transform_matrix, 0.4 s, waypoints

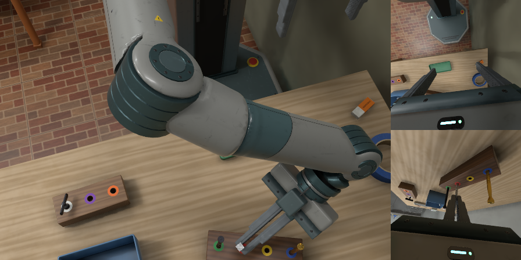R 675 -177 898, 25 -70 -67, 94 34 0, 6. L 358 53 1083, 0 0 -100, 0 100 0, 128. Camera 764 -302 1671, -40 12 -91, 29 96 0
right matrix: -0.227 0.941 0.249 0.675 0.631 0.337 -0.699 -0.177 -0.742 -0.002 -0.671 0.898; gripper: 0.006
left matrix: -1.000 0.000 -0.001 0.358 0.000 1.000 0.001 0.053 0.001 0.001 -1.000 1.083; gripper: 0.128

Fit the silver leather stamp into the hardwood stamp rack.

right matrix: -0.204 0.941 0.270 0.673 0.569 0.338 -0.749 -0.170 -0.796 0.001 -0.605 0.896; gripper: 0.000
